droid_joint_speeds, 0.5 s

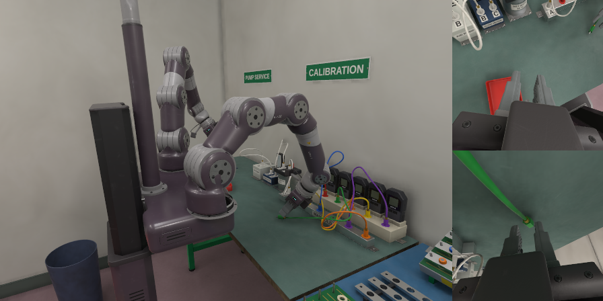R joints -8 43 34 77 47 48 34, 423 -18 39, -24 52 -82, -91 -41 1, 23. L joints 53 9 9 129 -126 -46 49, 337 344 240, 48 -32 -82, -57 -82 -1, 23. Torso joints 711. Base. Camera -149 -771 533, 39 88 -25, 91 -42 -5

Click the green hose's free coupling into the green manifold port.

[-0.03, 0.08, 0.02, -0.06, 0.05, -0.03, -0.04, 0.76, 0.00, 0.00, 0.00, 0.00, 0.00, 0.00, 0.00, 0.75, 0.000, 0.000, 0.000, 0.000]
